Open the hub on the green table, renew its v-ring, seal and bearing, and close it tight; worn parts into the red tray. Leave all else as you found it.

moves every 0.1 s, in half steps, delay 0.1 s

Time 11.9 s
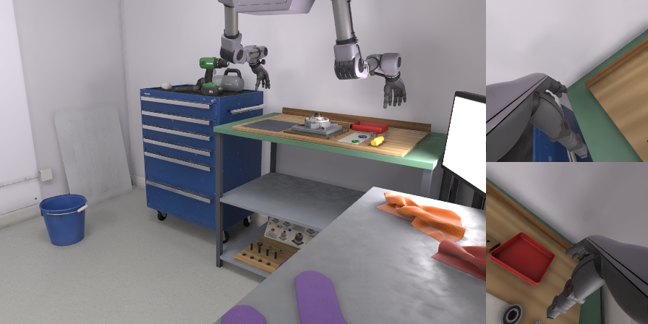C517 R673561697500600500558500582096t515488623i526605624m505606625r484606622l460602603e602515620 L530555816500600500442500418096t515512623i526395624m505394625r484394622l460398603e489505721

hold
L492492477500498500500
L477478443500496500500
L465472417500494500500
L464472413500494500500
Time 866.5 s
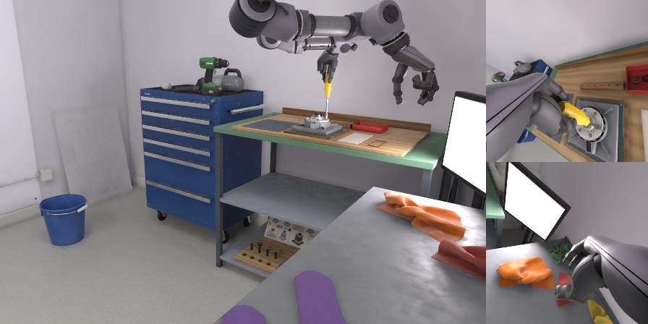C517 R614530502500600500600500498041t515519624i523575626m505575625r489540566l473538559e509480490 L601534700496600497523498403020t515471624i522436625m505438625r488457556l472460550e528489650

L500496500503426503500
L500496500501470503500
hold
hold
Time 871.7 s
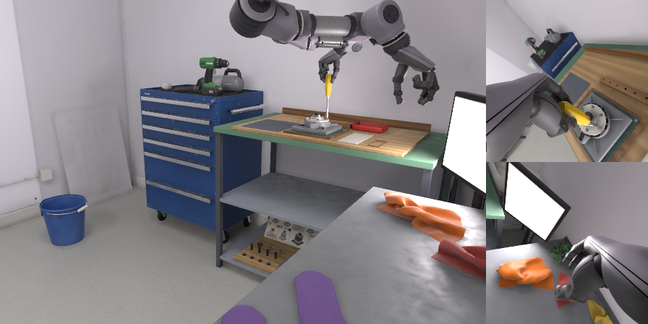C517 R614530502500600500600500498041t515519624i523575626m505575625r489540566l473538559e509480490 L601534700497600497563500422020t515471624i522436625m505438625r488457556l472460550e542484652

L500498500499500502500
hold
hold
L500502500498500499500
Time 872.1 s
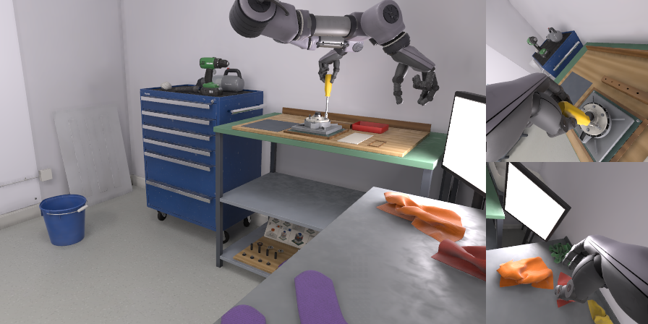C517 R614530502500600500600500498041t515519624i523575626m505575625r489540566l473538559e509480490 L601534700496600497563500422020t515471624i522436625m505438625r488457556l472460550e543483652

L500504500
L499506502
L498506499499508502500
L501506498499550502500
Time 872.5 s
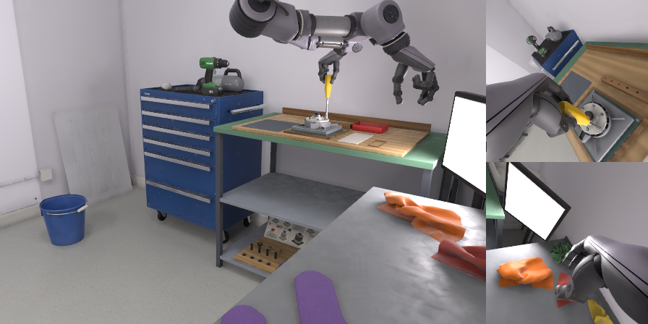C517 R614530502500600500600500498041t515519624i523575626m505575625r489540566l473538559e509480490 L601535700496600496563499422020t515471624i522436625m505438625r488457556l472460550e542483653

L502506496498594499500
L498506495498616499500
L497506497500624500500
L497506497501622498500
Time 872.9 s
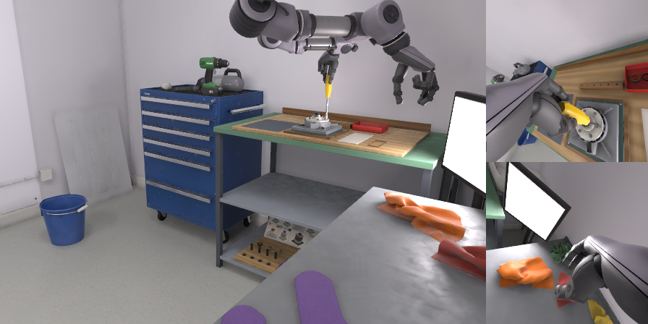C517 R613530502500600500600500498041t515519624i523575626m505575625r489540566l473538559e509480490 L601535700493600499501499400020t516471624i522436625m505438625r488457556l472460550e529489650

L497506497501624498500
L495506496500622500500
L495506496498624499500
L495506496498622499500
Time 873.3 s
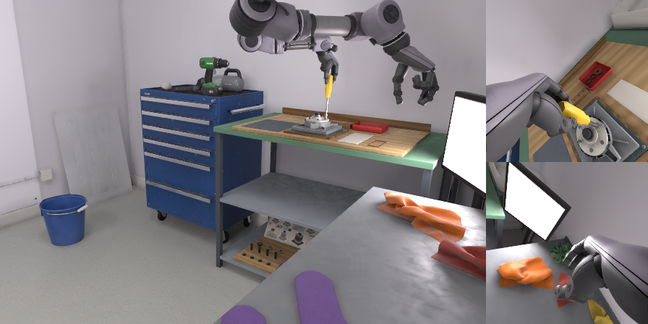C517 R614530502500600500600500498041t515519624i523575626m505575625r489540566l473538559e509480490 L601535700494600505423499437019t516471624i522436625m505438625r488457556l472460550e509491656

L495506498498624499500
L495506498496622498500t504464484
L494506499496622500500
L494506499497624501500
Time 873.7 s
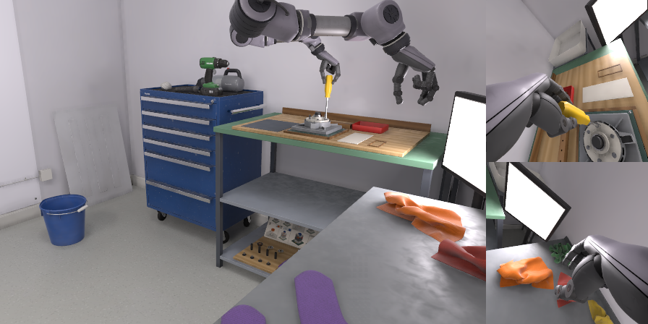C517 R614530502500600500600500498041t515519624i523575626m505575625r489540566l473538559e509480490 L601535700500600507402498521019t515471624i522436625m505438625r488457556l472460550e500485678

L496506500497624501500
L496506500497622501500
L496506500497622501500
L497506501497622501500
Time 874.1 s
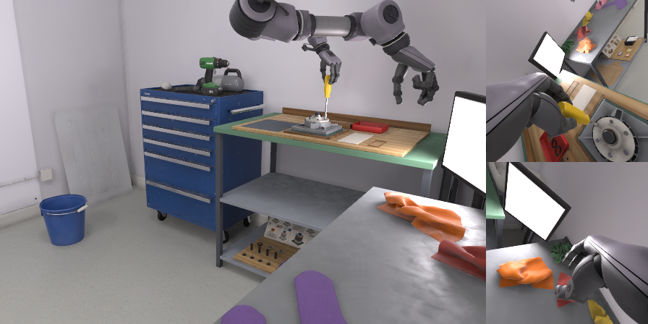C517 R614530502500600500600500498041t515519624i523575626m505575625r489540566l473538559e509480490 L601535700506600505456498590019t515472624i522436625m505438625r488457556l472460550e513478690

L497504501497612503500
L497504497498572504500
L497504497498528504500
L496504498501506503500
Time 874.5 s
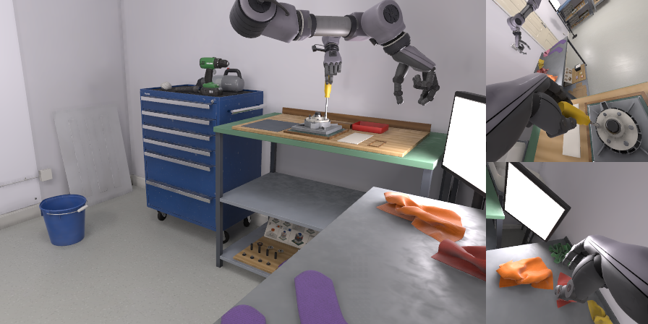C517 R614530502500600500600500498041t515519624i523575626m505575625r489540566l473538559e509480490 L601535700507600499519499598019t514472624i522436625m505438625r488457556l472460550e536475685

hold
hold
L498490499
L496478498500492500500
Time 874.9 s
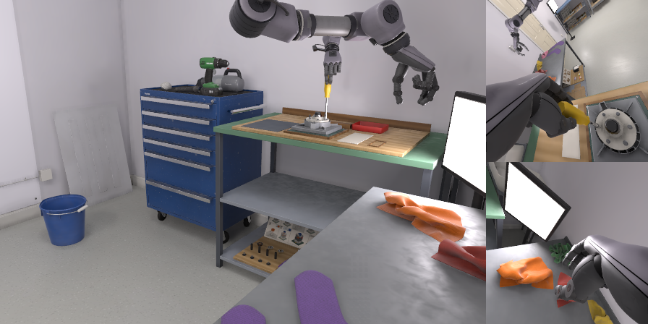C517 R614530502500600500600500498041t515519624i523575626m505575625r489540566l473538559e509480490 L601535700507600500520499598020t514472624i522436625m505438625r488457556l472460550e537474685

L489482491502450501500
L477494479502406501500
L466500474498384499500
L463498479496378498500
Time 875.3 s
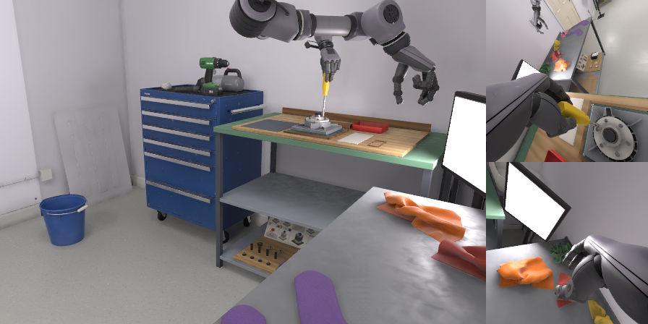C517 R613530502500600500600500498041t515519624i523575626m505575625r489540566l473538559e509480490 L597533697505600504475497597019t514472624i522436625m505438625r488457556l472460550e522477689

L463498490497378497500
L460500495499376497500
L463498505499378497500
L466498513500376496500
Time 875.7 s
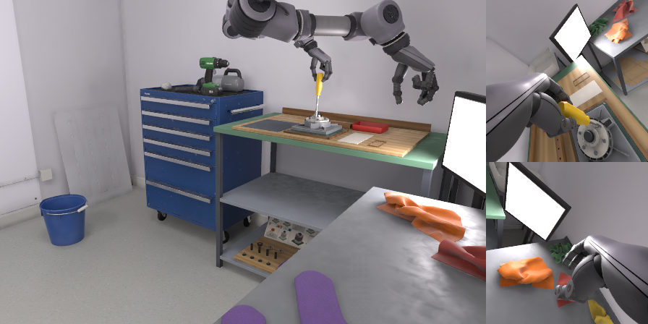C517 R613530502500600500600500498041t515519624i523575626m505575625r489540566l473538559e509480490 L589532696500600506409497541019t514471624i522436625m505438625r488457556l472460550e491476691

L470498524502376496500
L475500531503378499500
L480500539503376499500
L487500543504376502500
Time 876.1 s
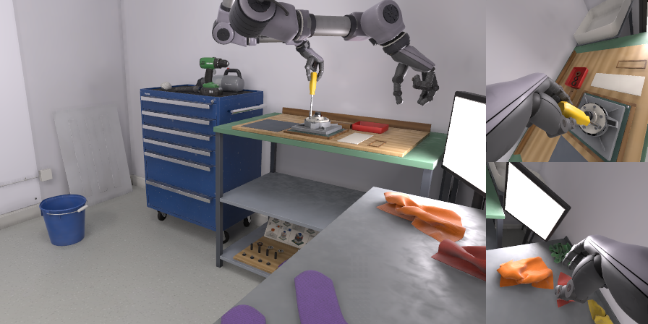C517 R613530502500600500600500498041t515519624i523575626m505575625r489540566l473538559e509480490 L583532701496600504411498455019t514471624i522436625m505438625r488457556l472460550e482483675

L498500543504378502500
L507498543504378502500
L512498541504378502500
L517498536501378503500
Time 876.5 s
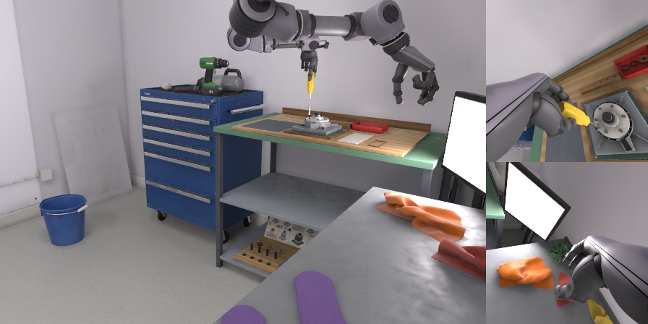C517 R613530502500600500600500498041t515519624i523575626m505575625r489540566l473538559e509480490 L582532710495600499480498402019t514471624i522436625m505438625r488457556l472460550e498490663

L513500521501378503500t507464484
L505502509503386503500
L500502500503426503500
L500498500501474503500
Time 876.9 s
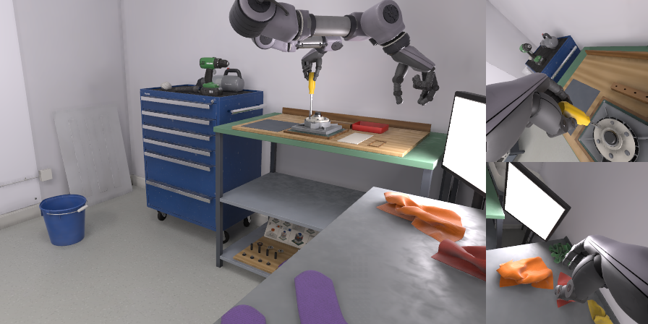C517 R614530502500600500600500498041t515519624i523575626m505575625r489540566l473538559e509480490 L584533714496600496559499419020t515472624i522436625m505438625r488457556l472460550e523488663

hold
hold
hold
L500502500499500502500
L500504500
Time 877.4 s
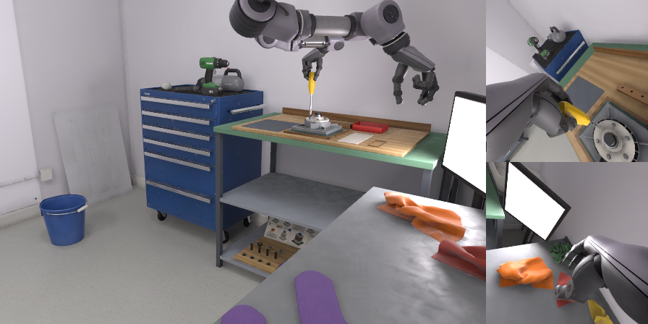C517 R614530502500600500600500498041t515519624i523575626m505575625r489540566l473538559e509480490 L584533714496600495563499422020t515472624i522436625m505438625r488457556l472460550e526487664

L500506500
L500506500500508500500
L501506498498548499500
L500506496497594501500
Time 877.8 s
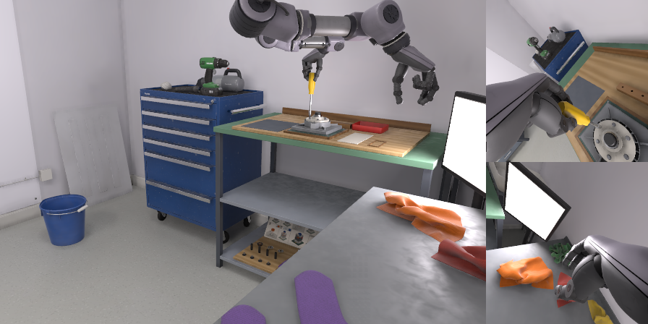C517 R614530502500600500600500498041t515519624i523575626m505575625r489540566l473538559e509480490 L584533714495600495561499421020t515472624i522436625m505438625r488457556l472460550e526487664

L498506495500616500500
L498506495500622500500
L498506495500624500500
L498506495498624499500
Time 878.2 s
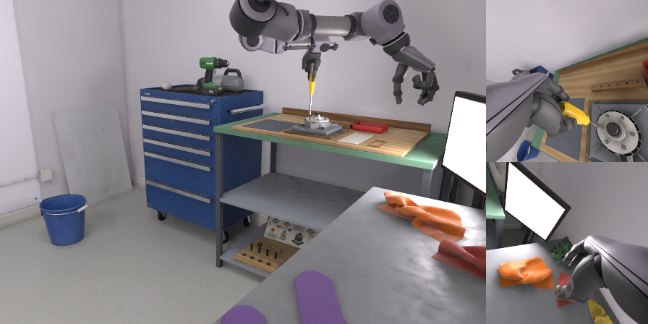C517 R614530502500600500600500498041t515519624i523575626m505575625r489540566l473538559e509480490 L584534714492600500489499401020t515472624i522436625m505438625r488457556l472460550e507490663

L495506496498624499500
L495506496499620497500
L495506496498624499500
L495506496496622498500
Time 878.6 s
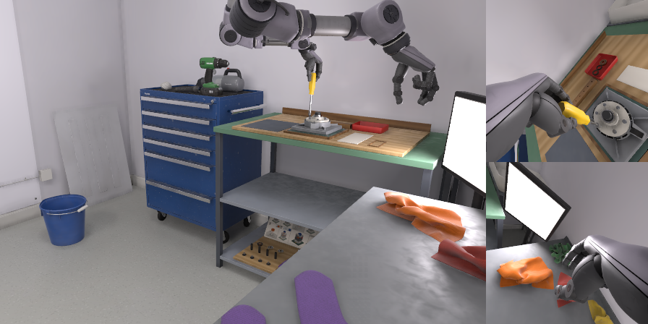C517 R614530502500600500600500498041t515519624i523575626m505575625r489540566l473538559e509480490 L585534713494600507416499446019t515472624i522436625m505438625r488457556l472460550e487483678

L495506498496616498500
L494506499497606501500
L493506501497600501500
L493506501497602501500
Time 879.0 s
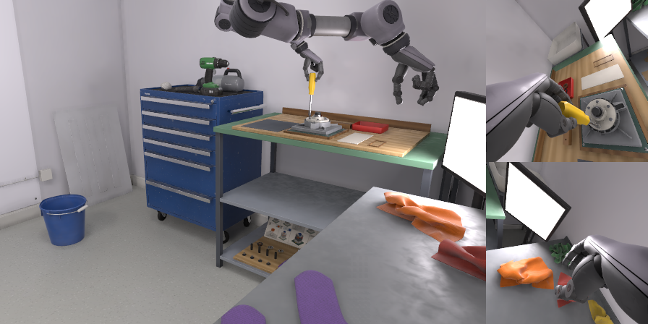C517 R614531502500600500600500498041t515519624i523575626m505575625r489540566l473538559e509480490 L584534713500600509404498526019t515472624i522436625m505438625r488457556l472460550e484467700

L493506501497606501500
L496506500497614501500
L496506498497620501500
L498506499497624503500t504464484
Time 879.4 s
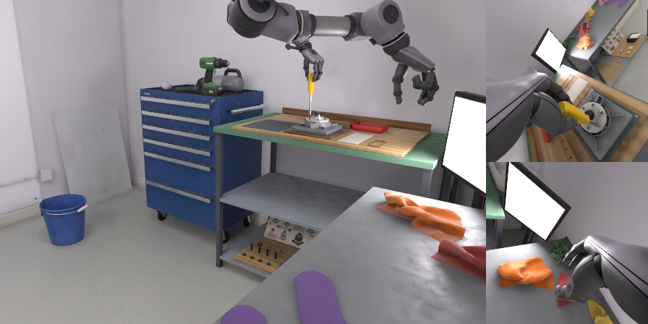C517 R614530502500600500600500498041t515519624i523575626m505575625r489540566l473538559e509480490 L584534713506600506449498586020t516472624i522436625m505438625r488457556l472460550e498465705

L498506499498608504500
L497504497498562504500
L497504497500522504500
hold
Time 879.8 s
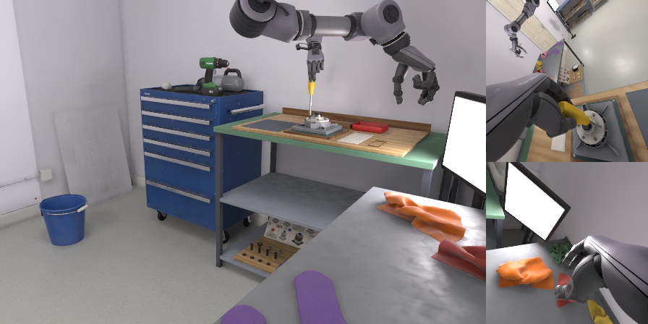C517 R614530502500600500600500498041t515519624i523575626m505575625r489540566l473538559e509480490 L584534713509600499518499598019t514472624i522436625m505438625r488457556l472460550e520471698

hold
L498498499
L498494499500492500500
L500494500500450500500
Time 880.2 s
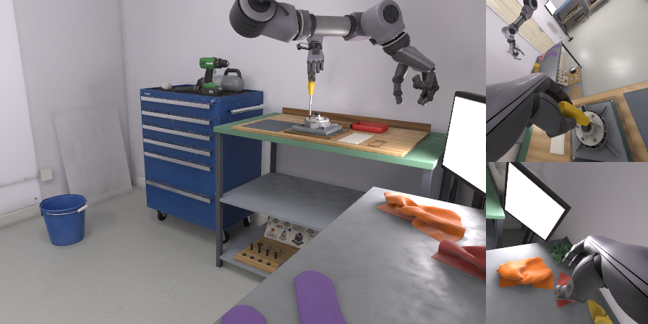C517 R614530502500600500600500498041t515519624i523575626m505575625r489540566l473538559e509480490 L584534713507600500520499598019t514472624i522436625m505438625r488457556l472460550e521471697

L502498501500406500500
L498500499500384500500
L502500496501378498500
L502498496499386497500
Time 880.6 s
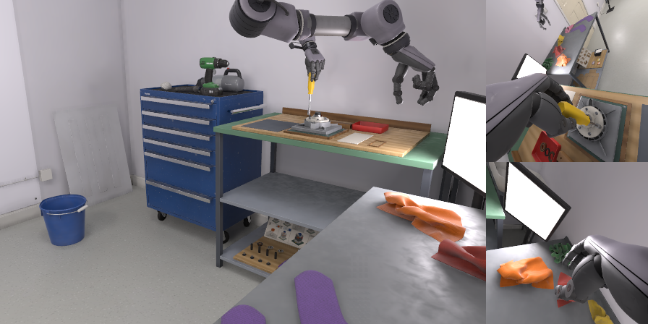C517 R613530502500600500600500498041t515519624i523575626m505575625r489540566l473538559e509480490 L584533714505600505464497593019t514472624i522436625m505438625r488457556l472460550e504467704

L502498496499394497500
L503498497500398496500
L504498495500400496500
L503498497502400496500
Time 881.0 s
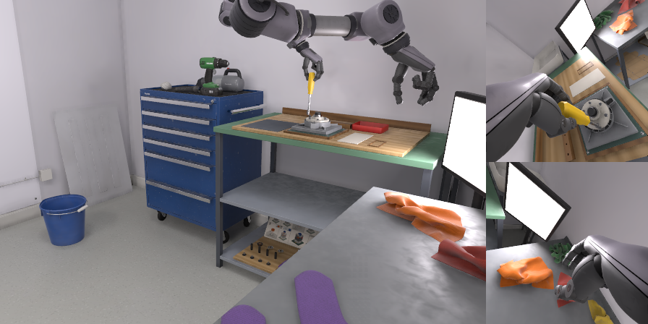C517 R613530502500600500600500498041t515519624i523575626m505575625r489540566l473538559e509480490 L584533713500600507408497539019t514471624i522436625m505438625r488457556l472460550e486464703

L504500500501394498500
L503500499503384499500
L504500500503378499500
L504500502503378499500
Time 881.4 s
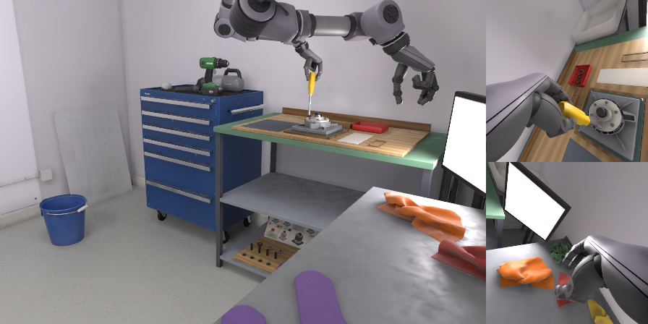C517 R613530502500600500600500498041t515519624i523575626m505575625r489540566l473538559e509480490 L584533713496600505407498463019t514471624i522436625m505438625r488457556l472460550e484478685

L501498503504376502500
L501498503504376502500
L502498501502378501500
L502498501501380503500
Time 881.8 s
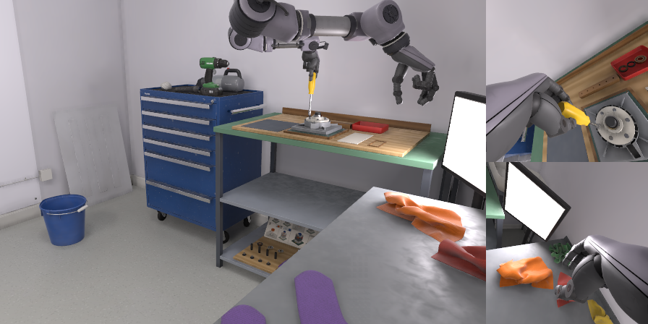C517 R613530502500600500600500498041t515519624i523575626m505575625r489540566l473538559e509480490 L584533714493600500472498404019t514471624i522436625m505438625r488457556l472460550e502489666

L499498502501378503500t507464484
L500498500501388503500
L500496500503434503500
L500496500501474503500
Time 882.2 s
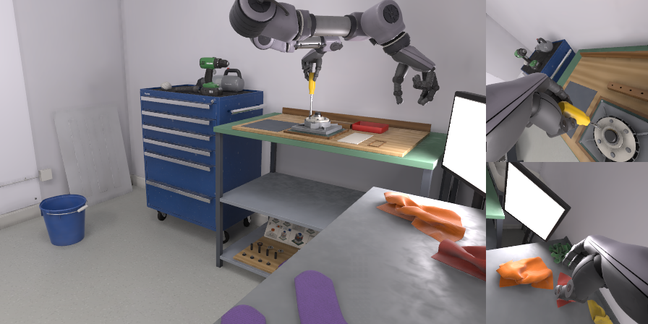C517 R614530502500600500600500498041t515519624i523575626m505575625r489540566l473538559e509480490 L584533714496600495554498416019t515472624i522436625m505438625r488457556l472460550e524488664

hold
L499500502499500502500
hold
hold
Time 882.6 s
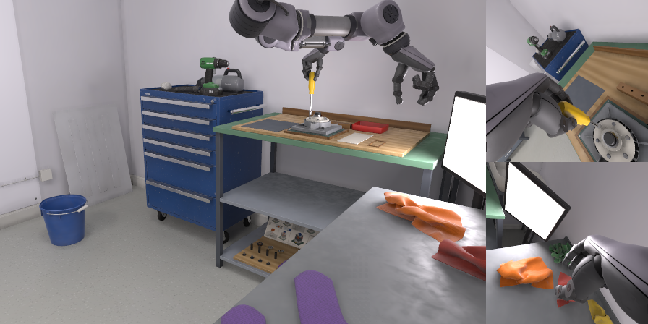C517 R613530502500600500600500498041t515519624i523575626m505575625r489540566l473538559e509480490 L584533714495600495563499422020t515472624i522436625m505438625r488457556l472460550e527487664

L500502500
L500504500
L500506500
L500506500500508500500
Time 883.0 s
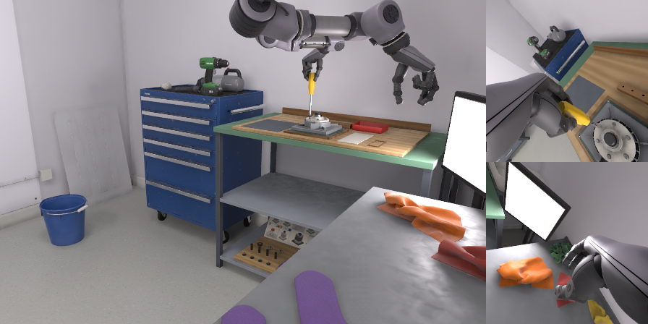C517 R613530502500600500600500498041t515519624i523575626m505575625r489540566l473538559e509480490 L584534714495600494563499422020t515472624i522436625m505438625r488457556l472460550e527487664

L501506498500550500500
L499506497500594500500
L496506494500616500500
L498506495500624500500
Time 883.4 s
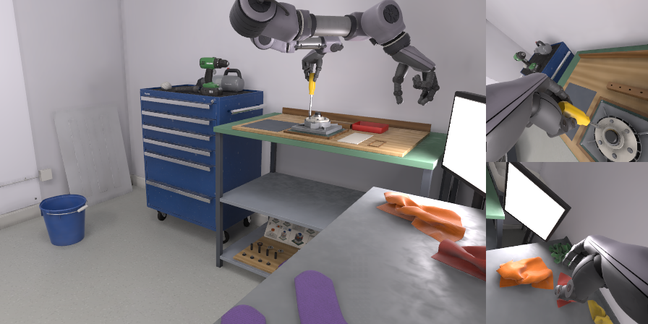C517 R614530502500600500600500498041t515519624i523575626m505575625r489540566l473538559e509480490 L584534714493600497534499406019t515472624i522436625m505438625r488457556l472460550e519489662

L498506495498622499500
L498506495498624499500
L496506494499622497500
L496506494498624499500
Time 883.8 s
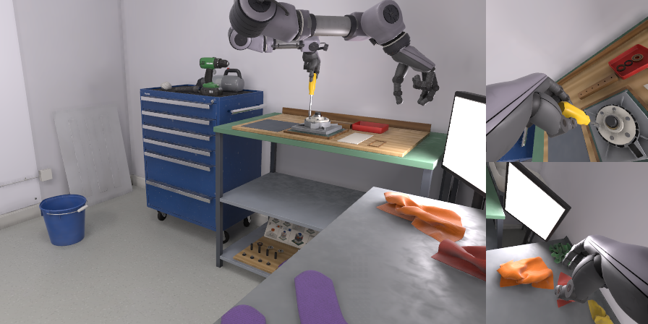C517 R614530502500600500600500498041t515519624i523575626m505575625r489540566l473538559e509480490 L585534714492600503447499415019t515472624i522436625m505438625r488457556l472460550e496488669

L494506495498622499500
L495506496496620498500
L493506497496616500500
L494506499497606501500
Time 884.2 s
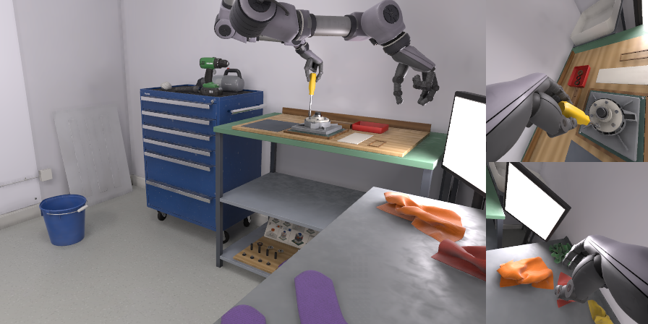C517 R614530502500600500600500498041t515519624i523575626m505575625r489540566l473538559e509480490 L585534713497600508401498488019t515472624i522436625m505438625r488457556l472460550e483475690

L493506501497600501500
L493506501496602500500
L496506500496604500500
L496506500497612501500
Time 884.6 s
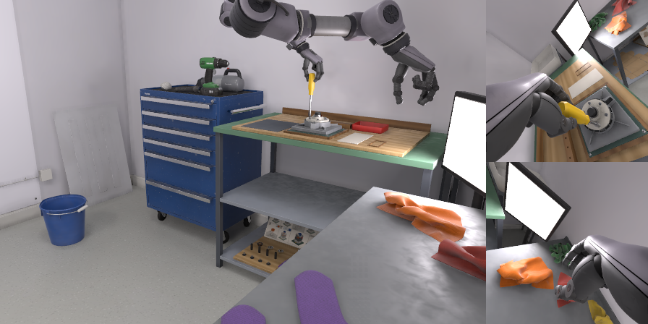C517 R614531503500600500600500498041t515519624i523575626m505575625r489540566l473538559e509480490 L584534713503600508420498560019t515472624i522436625m505439625r488457556l472460550e490464705

L496506498497618501500
L496506498499622502500
L498504499498610504500
L499498497498564504500
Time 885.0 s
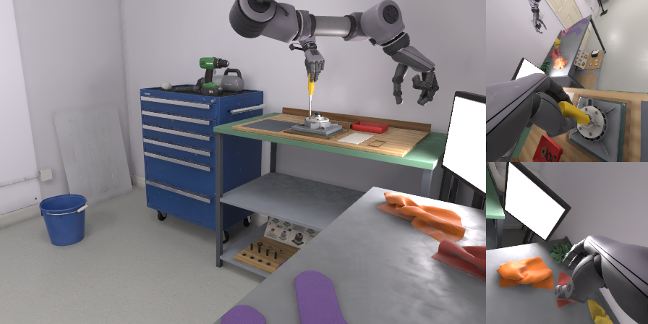C517 R614530502500600500600500498041t515519624i523575626m505575625r489540566l473538559e509480490 L584534714509600503492498600019t516472624i522436625m505439625r488457556l472460550e511470701

L499494497498510504500t504464484
L496494498501444503500
L500498500502400501500
L498500499500380500500
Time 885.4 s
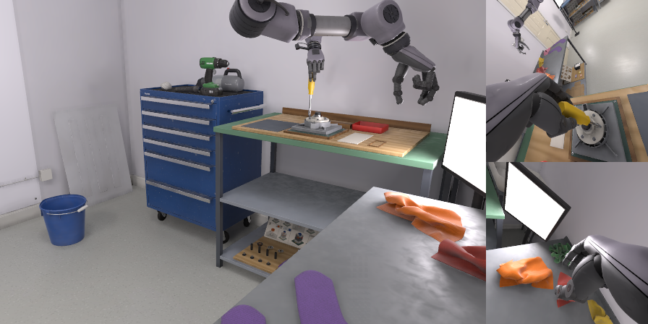C517 R614530502500600500600500498041t515519624i523575626m505575625r489540566l473538559e509480490 L584534713507600501502498600019t514472624i522436625m505438625r488457556l472460550e515470700

L502498496498380499500
L502498495499386497500
L504498495500396496500
L504498495500396496500
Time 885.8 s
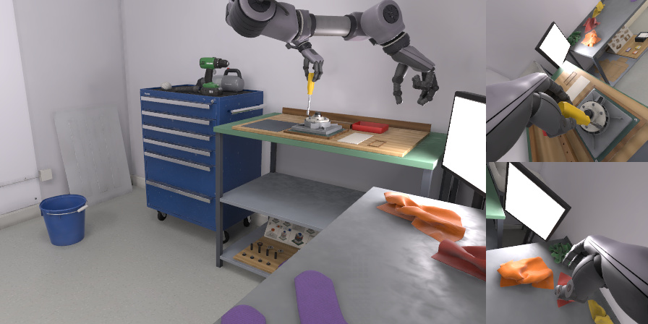C517 R613530502500600500600500498041t515519624i523575626m505575625r489540566l473538559e509480490 L584534713502600507426497568019t514471624i522436625m505438625r488457556l472460550e492464706

L503498497499398497500
L503500497501396498500
L504500500503388499500
L503500499503380499500
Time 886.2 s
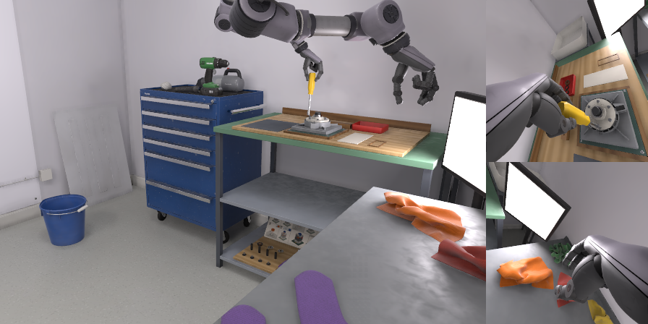C517 R613530502500600500600500498041t515519624i523575626m505575625r489540566l473538559e509480490 L584534713497600506400497499019t514471624i522436625m505438625r488457556l472460550e483471695

L504498502503376497500
L502498501504376500500
L502498501504376502500
L502498501502376501500
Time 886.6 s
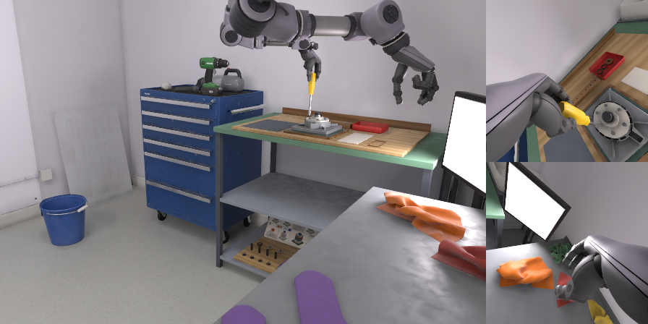C517 R613530502500600500600500498041t515519624i523575626m505575625r489540566l473538559e509480490 L584534713494600502437498422019t514471624i522436625m505438625r488457556l472460550e492486672

L501498503502376501500t507464484
L501500503501376503500
L499498502501378503500
L500496500503398503500
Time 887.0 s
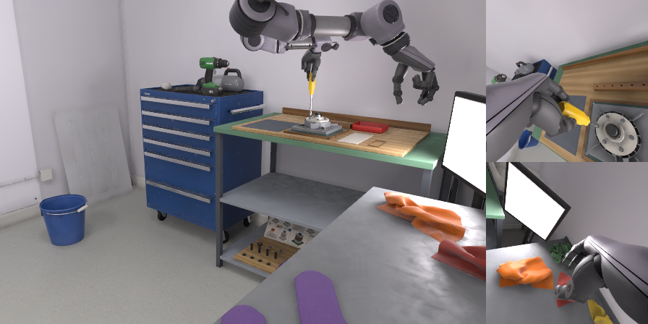C517 R614530502500600500600500498041t515519624i523575626m505575625r489540566l473538559e509480490 L584534714494600496521498402019t515472624i522436625m505438625r488457556l472460550e515490663

L500496500503446503500
hold
hold
hold
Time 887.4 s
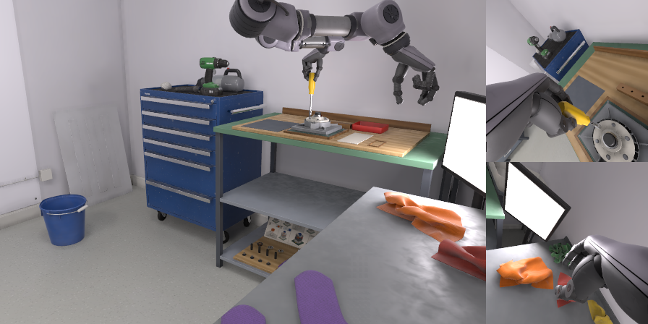C517 R613530502500600500600500498041t515519624i523575626m505575625r489540566l473538559e509480490 L584534714495600495563499422019t515472624i522436625m505438625r488457556l472460550e527487664

L500502500499500502500
L500504500
L500506500
L498506499500510500500
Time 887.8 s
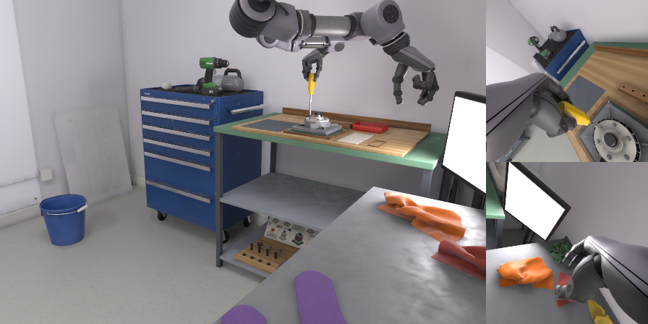C517 R613530502500600500600500498041t515519624i523575626m505575625r489540566l473538559e509480490 L584534714494600495563500422019t515472624i522436625m505438625r488457556l472460550e527487664

L499506497500550500500
L500506496500594500500
L498506495500616500500
L498506495500624500500
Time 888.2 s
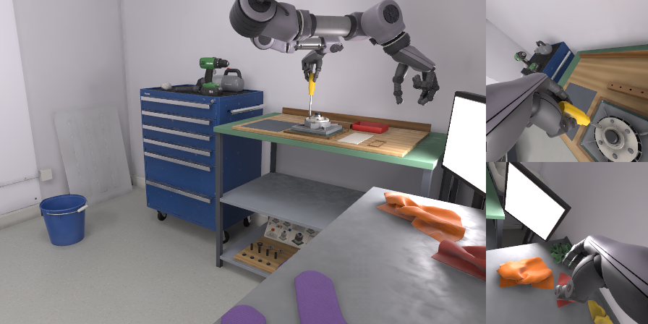C517 R614530502500600500600500498041t515519624i523575626m505575625r489540566l473538559e509480490 L584534714493600497534500406019t515472624i522436625m505438625r488457556l472460550e519489662

L498506495498622499500
L498506495498624499500
L495506496498626499500
L496506494498624499500
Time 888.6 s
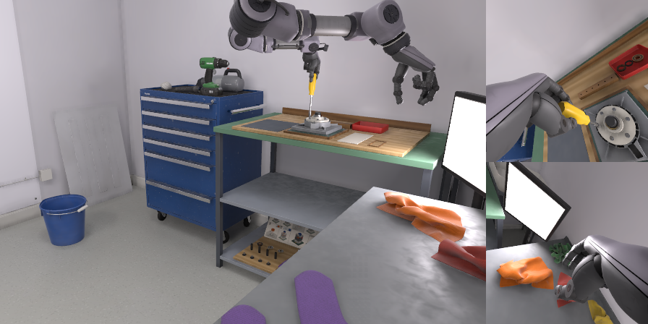C517 R614530502500600500600500498041t515519624i523575626m505575625r489540566l473538559e509480490 L585534713493600504448499415019t515472624i522436625m505438625r488457556l472460550e496488668

L495506496498622499500
L494506495496620498500
L492506499496614498500
L494506499497606501500
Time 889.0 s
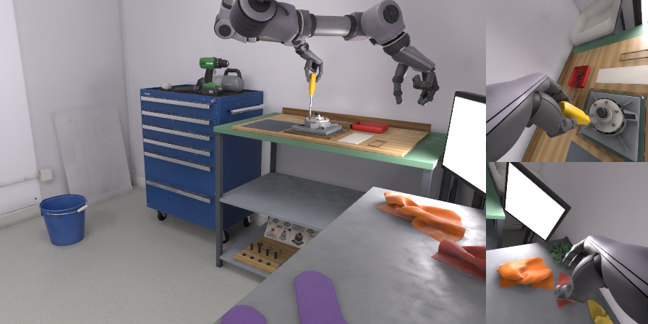C517 R614530502500600500600500498041t515519624i523575626m505575625r489540566l473538559e509480490 L585535713498600508401499488019t515472624i522436625m505438625r488457556l472460550e483475690

L495506502497600501500
L494506499497602501500
L493506501497606501500
L496506500497612501500
